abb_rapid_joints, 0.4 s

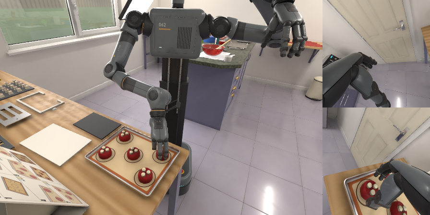R joints 33 25 -59 93 10 -66 59, 573 0 49, 0 1 -100, 98 18 0, 63, tips 17 7 124, 27 87 125, 6 86 125, -13 40 66. L joints 1 80 33 137 77 -99 53, 440 358 445, 0 -2 -100, -97 -24 0, 96, tips 17 13 122, 29 -106 123, 6 -107 125, -18 -107 121. Torso joints 802. Base. Camera 1081 56 572, -84 -11 -53, -14 99 2
T_ROB_R: MoveAbsJ [32.7,25.0,-59.0,93.1,9.8,-65.9,59.3], vmax, fine, tool0;
T_ROB_R: g_MoveTo 63.4;
T_ROB_R: Set_thumb [16.6,6.7,123.7];
T_ROB_R: Set_index [27.2,86.7,124.9];
T_ROB_R: Set_middle [5.6,86.4,124.6];
T_ROB_R: Set_ring [-13.1,40.1,66.3];
T_ROB_L: MoveAbsJ [1.0,80.3,33.0,137.3,76.9,-99.4,53.0], vmax, fine, tool0;
T_ROB_L: g_MoveTo 96.0;
T_ROB_L: Set_thumb [16.9,12.7,122.0];
T_ROB_L: Set_index [29.1,-106.0,123.5];
T_ROB_L: Set_middle [5.6,-106.9,124.6];
T_ROB_L: Set_ring [-18.0,-107.0,121.0];
Set_torso [801.9];
Set_base [0.0,0.0,0.0];

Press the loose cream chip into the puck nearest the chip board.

T_ROB_R: MoveAbsJ [31.5,23.8,-60.1,89.3,7.7,-62.4,60.2], vmax, fine, tool0;
T_ROB_R: g_MoveTo 50.6;
T_ROB_R: Set_thumb [16.6,13.5,123.7];
T_ROB_R: Set_index [27.0,80.8,124.9];
T_ROB_R: Set_middle [5.6,79.9,124.7];
T_ROB_R: Set_ring [-13.1,40.1,67.2];
